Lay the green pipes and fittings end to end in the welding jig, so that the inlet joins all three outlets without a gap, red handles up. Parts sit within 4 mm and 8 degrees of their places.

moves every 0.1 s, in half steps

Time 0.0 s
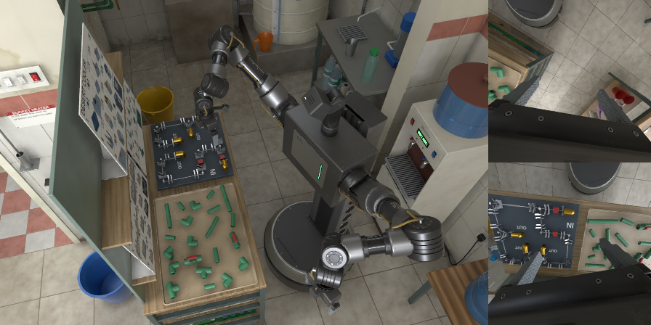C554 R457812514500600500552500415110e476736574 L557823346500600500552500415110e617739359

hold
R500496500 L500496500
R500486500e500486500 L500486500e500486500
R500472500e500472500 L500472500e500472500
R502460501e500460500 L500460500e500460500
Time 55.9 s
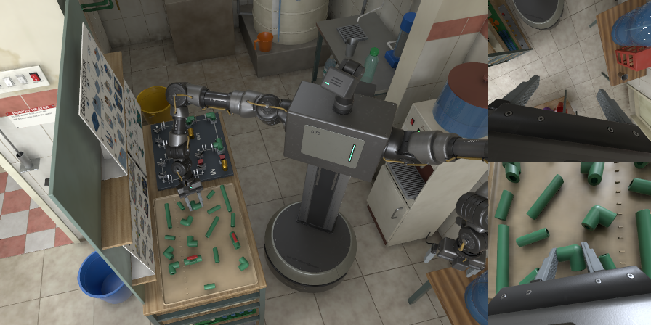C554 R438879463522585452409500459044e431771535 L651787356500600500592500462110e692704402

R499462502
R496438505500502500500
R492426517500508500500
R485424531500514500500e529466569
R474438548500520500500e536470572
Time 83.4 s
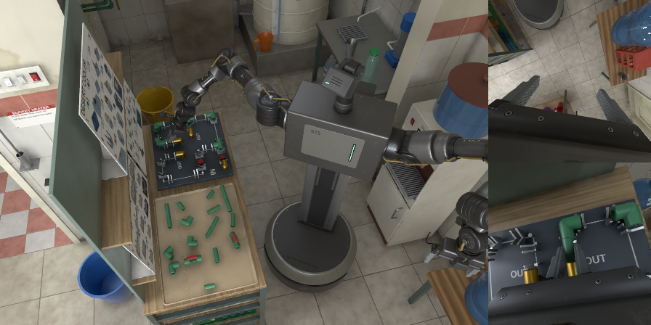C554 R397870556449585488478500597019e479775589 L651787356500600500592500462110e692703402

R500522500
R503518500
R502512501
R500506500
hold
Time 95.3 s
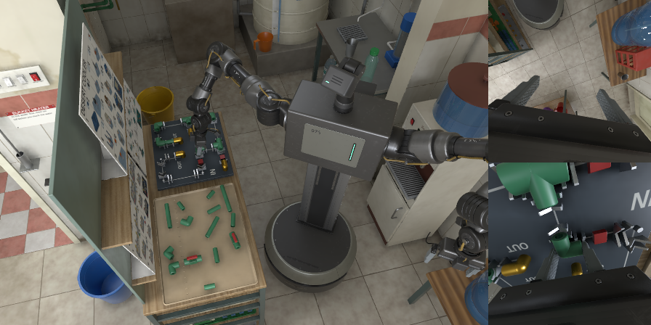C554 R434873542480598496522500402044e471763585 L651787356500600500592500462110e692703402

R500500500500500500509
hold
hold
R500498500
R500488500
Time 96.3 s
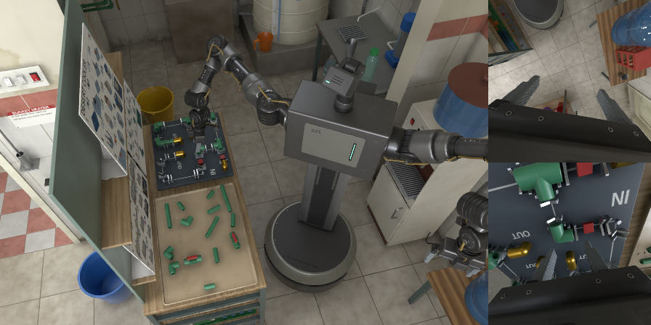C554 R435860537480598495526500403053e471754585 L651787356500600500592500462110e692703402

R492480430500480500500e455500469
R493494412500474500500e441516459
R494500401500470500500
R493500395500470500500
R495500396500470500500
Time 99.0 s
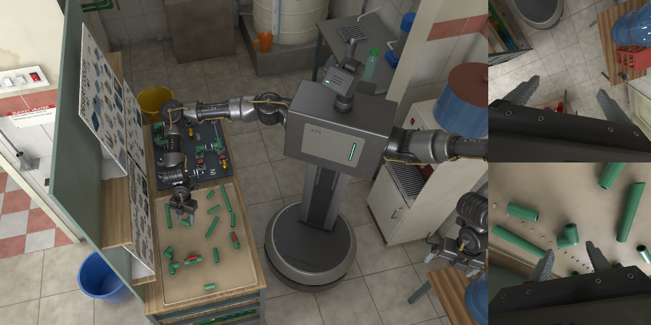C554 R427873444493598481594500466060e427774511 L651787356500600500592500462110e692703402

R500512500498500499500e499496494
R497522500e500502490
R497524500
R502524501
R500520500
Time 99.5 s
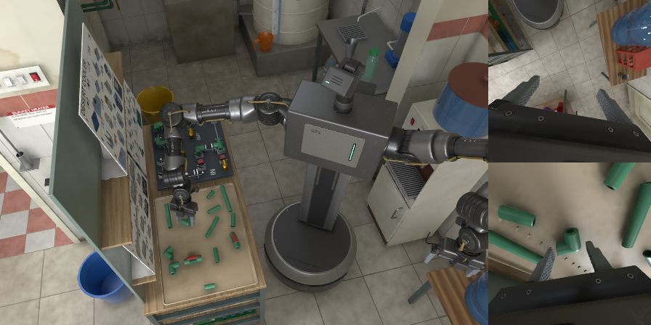C554 R427879444493598480594500466060e427775509 L651787356500600500592500462110e692703402

R500514500
R503508500
R502504501
R500502500
hold
hold
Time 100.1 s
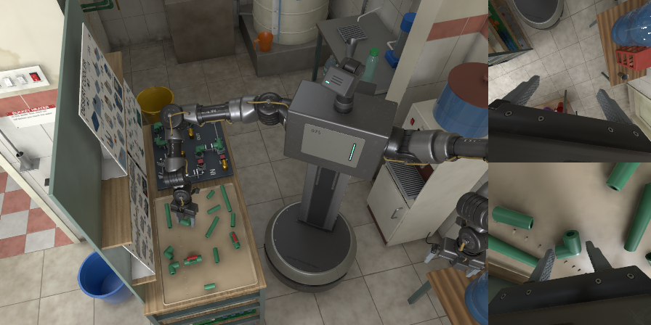C554 R427881444493598480594500466060e427776508 L651787356500600500592500462110e692703402

R500500500501500498478
hold
hold
hold
hold
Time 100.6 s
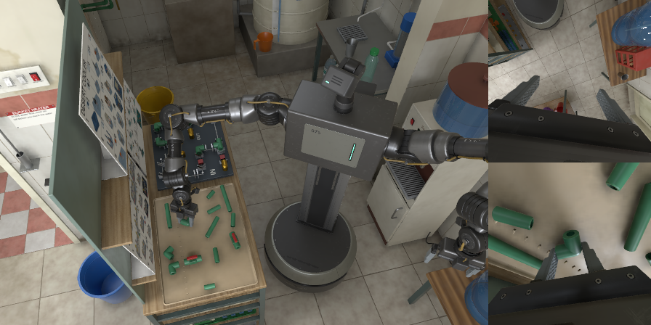C554 R427881444494598480594499466045e427776508 L651787356500600500592500462110e692703402

hold
R500492500
R500480500499500502492
R498460503
R498438506500502500500
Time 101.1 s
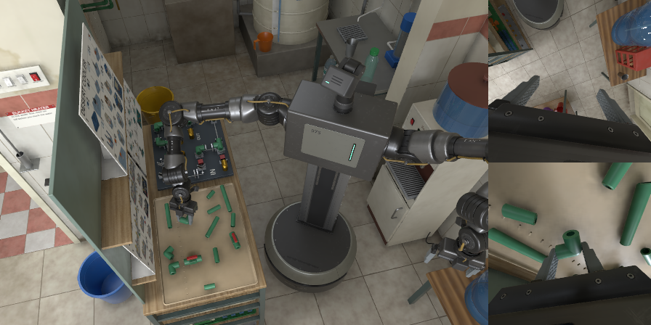C554 R427875445493598480594500466044e427774510 L651787356500600500592500462110e692703402

R491424516501508498500
R484424528501514498500
R475438544500522500500
R466462559502530501500
R460484567500534500500
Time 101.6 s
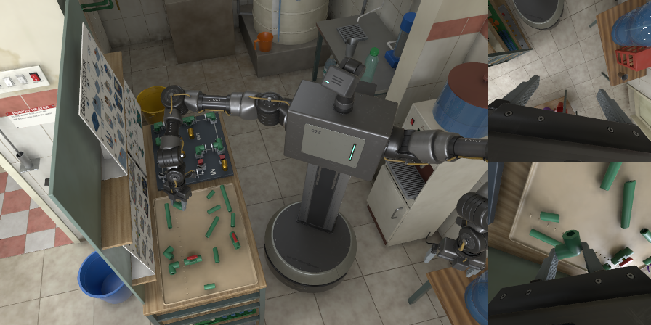C554 R421859456489598482586500449044e428768523 L651787356500600500592500462110e692703402

R459496572500536500500
R458500573500538500500
R458500573502538501500
R458500573502538501500
R458500573500536500500
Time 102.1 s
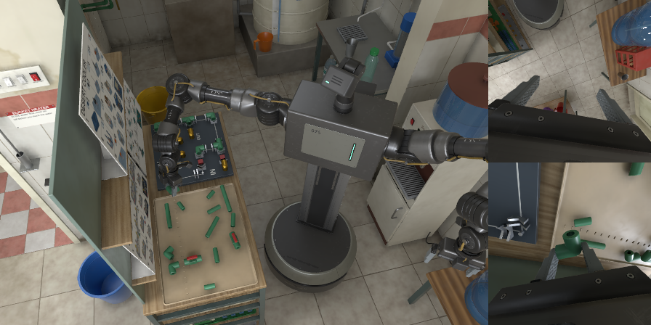C554 R410859475484598487563500422044e432765537 L651787356500600500592500462110e692703402

R457500575500536500500
R458498573500536500500
R459500572500538500500
R460500570500536500500e513498532
R465504561502532501500e511502526
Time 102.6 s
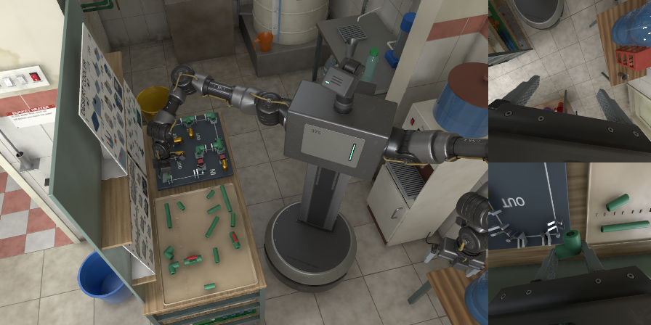C554 R399859495481598493533500406044e436763548 L651787356500600500592500462110e692703402

R471512549502526501500
R479522535500518500500
R489532522500510500500
R494530508
R499522502
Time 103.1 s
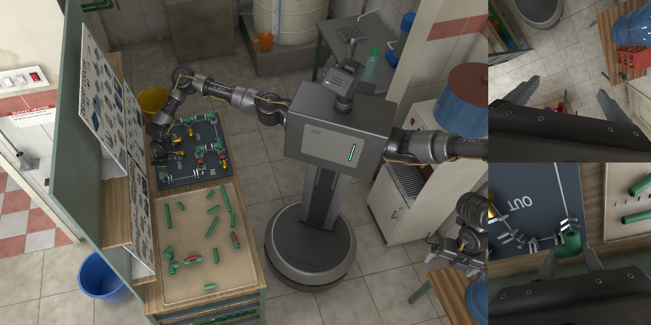C554 R395866501480598496522500402044e437763548 L651787356500600500592500462110e692703402

R502510501
R501502498
hold
R500500500
hold
R500502500
R500506500
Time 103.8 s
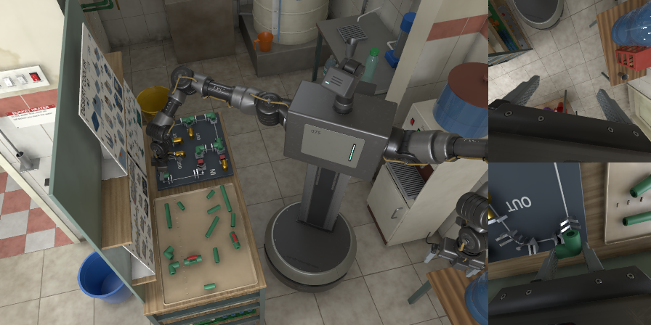C554 R395867501480598495522500402044e436764547 L651787356500600500592500462110e692703402

R499512502
R499518502
R500520500
R500520500500502500500
R500518500
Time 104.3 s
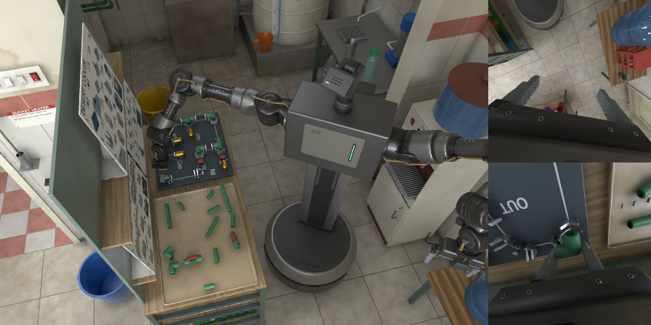C554 R395871502480598496522500402044e435765545 L651787356500600500592500462110e692703402

R503514500
hold
R500502500
hold
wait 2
R500500500500500500510
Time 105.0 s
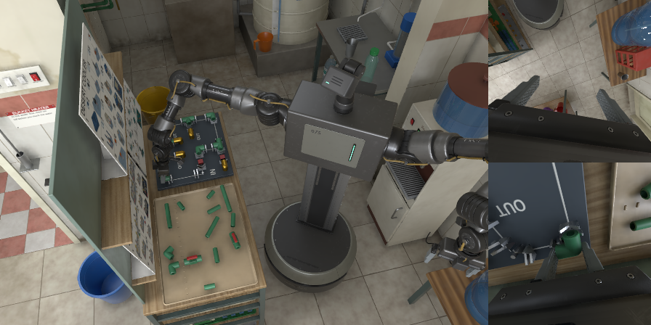C554 R395873502480598496521500402044e435765544 L651787356500600500592500462110e692703402

R500500500500500500509
hold
hold
R500494500
R500482500
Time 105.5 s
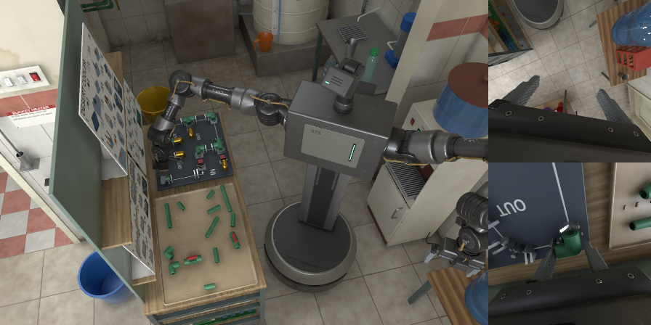C554 R395872501480598496521500402053e435765544 L651787356500600500592500462110e692703402

R501460498
R503440492500498500500
R507438478500494500500
R512456457499490502500
R516476432499486504500
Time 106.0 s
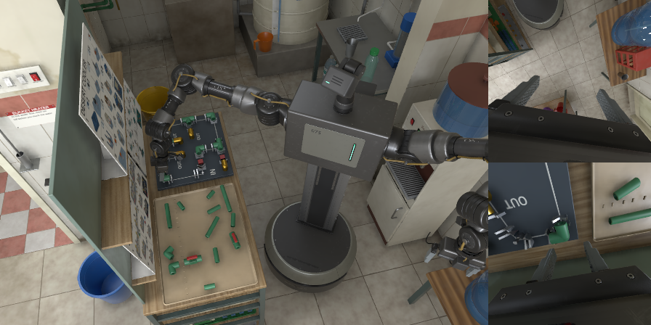C554 R397859495479597494527500404053e436763548 L651787356500600500592500462110e692703402

R520490410499482504500
R523498398499478504500
R524500393498478503500
R526500395496478505500
R527500393498476506500e478510426
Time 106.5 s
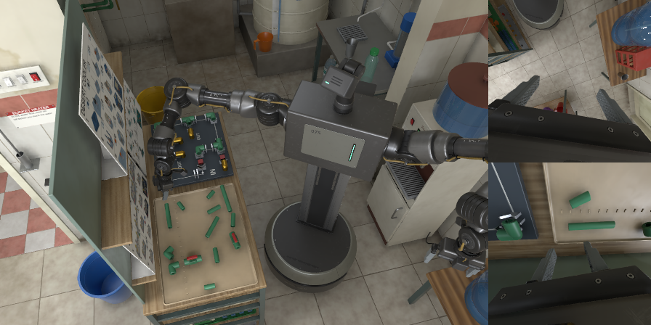C554 R403859467476596488545500411053e430767533 L651787356500600500592500462110e692703402

R527500393498476506500e480508423
R524500391496478505500e484508421
R524500391496478505500e488508419
R525498392496476505500e491506421
R524502393496476505500e496510422
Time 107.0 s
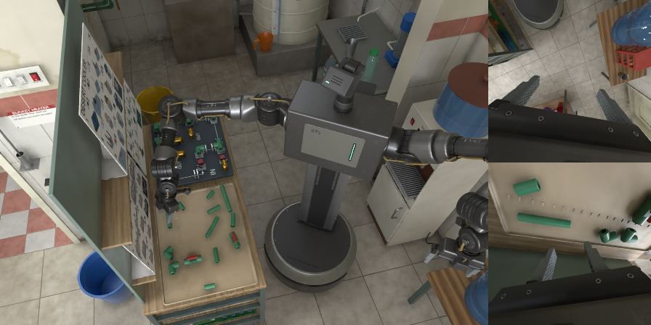C554 R409859438476595480564500423053e426769511 L651787356500600500592500462110e692703402

R524508393495478504500e501514418
R523518395495478504500e504514421
R519534404496480505500e508518422
R514544418496482505500
R506548438496486502500
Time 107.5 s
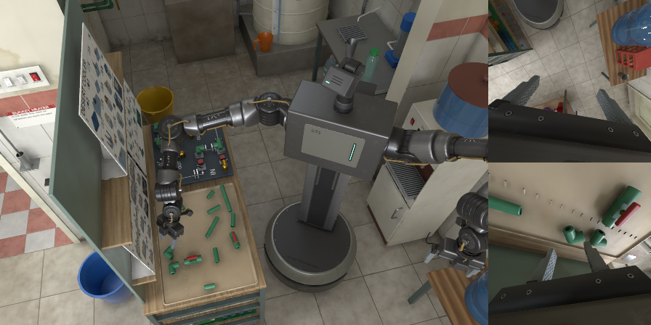C554 R413867413477593472577500436053e428774489 L651787356500600500592500462110e692703402

R500542460496492502500
R496530482
R495516496
R499506502500498500500
hold
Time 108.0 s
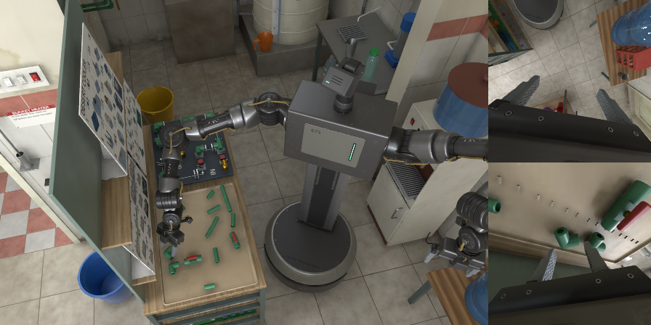C554 R413873409477593471579500438053e429778484 L651787356500600500592500462110e692703402

R500500500500500500500
hold
R498504499
R494512498
R494520495500502500500
R493526492
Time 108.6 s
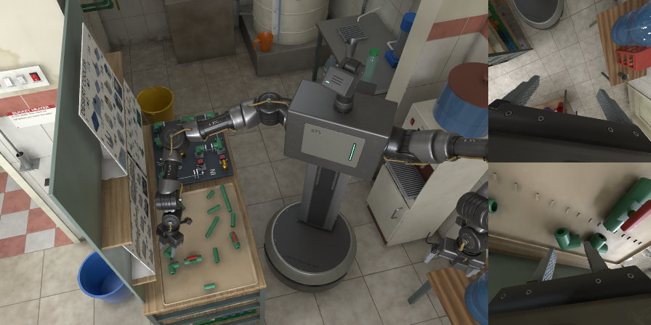C554 R412875408477593471578500438053e430779482 L651787356500600500592500462110e692703402

R496526492
R496522495
R497516498
R497508498
R500504497
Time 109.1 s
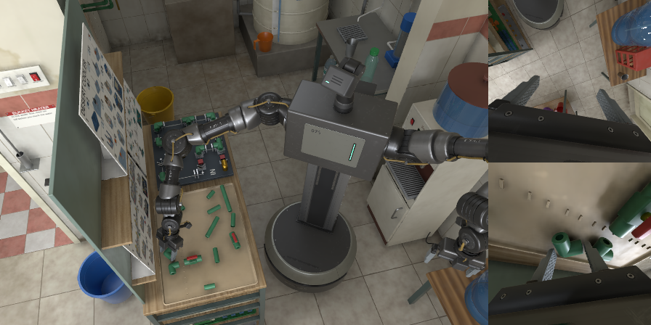C554 R411880407477593471578500437053e431783480 L651787356500600500592500462110e692703402

hold
hold
R499500502500500500485
hold
hold
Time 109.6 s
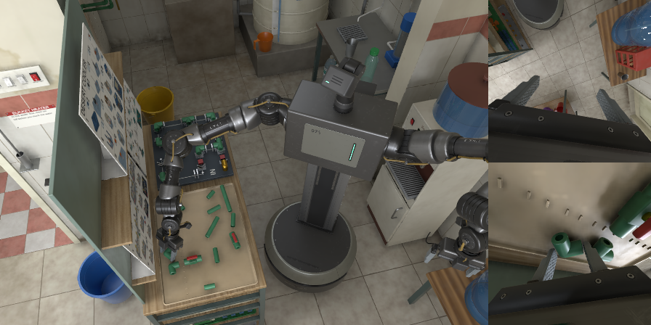C554 R411880407477593471578500438045e431783480 L651787356500600500592500462110e692703402

hold
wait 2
R502496501500500500492
R503486502
R507470508
R512446517500498500500
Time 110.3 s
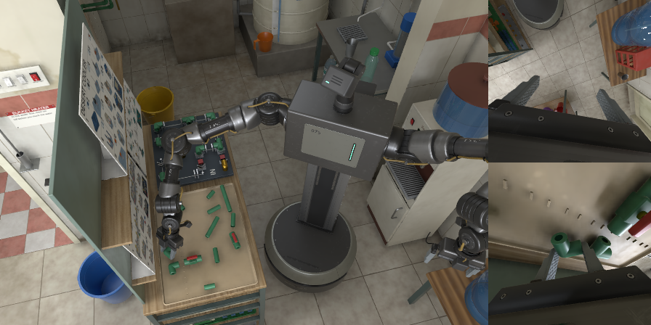C554 R411878408477593471578500437045e430781481 L651787356500600500592500462110e692703402

R517426528500494500500e482454544
R520422540500488500500
R524430548500480500500
R521452553501472498500
R517476555501466498500
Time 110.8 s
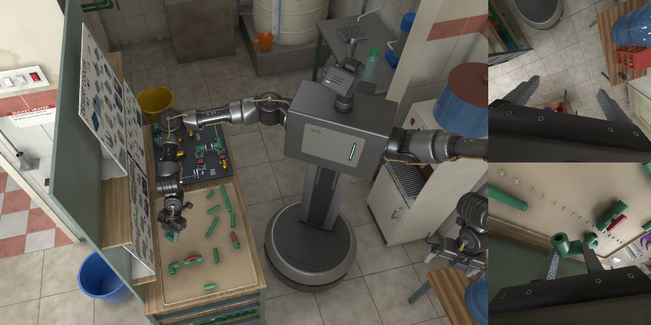C554 R417860418481593467586500449045e426771497 L651787356500600500592500462110e692703402

R515492554501464498500
R515498554500462500500
R514500555500462500500
R516500556500462500500
R515500554498462499500
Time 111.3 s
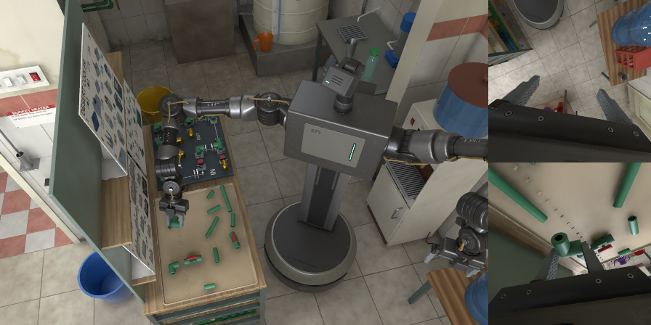C554 R421859433493593463598500481045e427769515 L651787356500600500592500462110e692703402

R515500554498460499500
R513500552501462498500
R514500555501462498500
R515500554500462500500
R515500554500462500500
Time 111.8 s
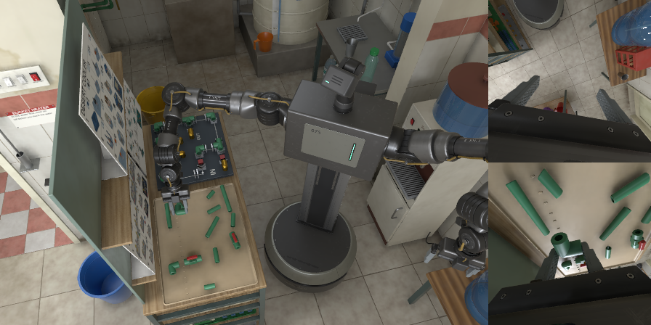C554 R425859447507593463598500518045e429767528 L651787356500600500592500462110e692703402

R514500555500462500500
R512500554500462500500
R513500552500462500500
R515500554500462500500
R515500554500462500500
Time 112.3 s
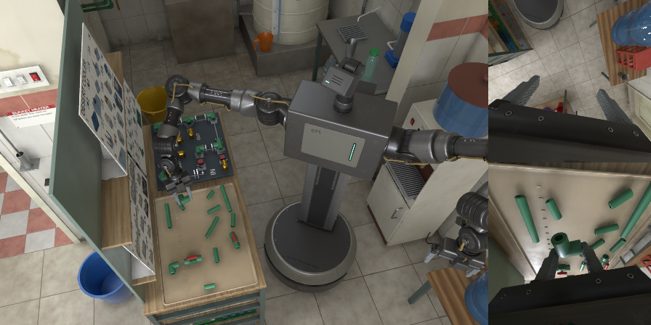C554 R429859462519592467586500551045e432765537 L651787356500600500592500462110e692703402

R513500552500462500500
R514500555503462500500
R514500555503462500500
R513500552500462500500e507502518
R513500552500462500500e510504517
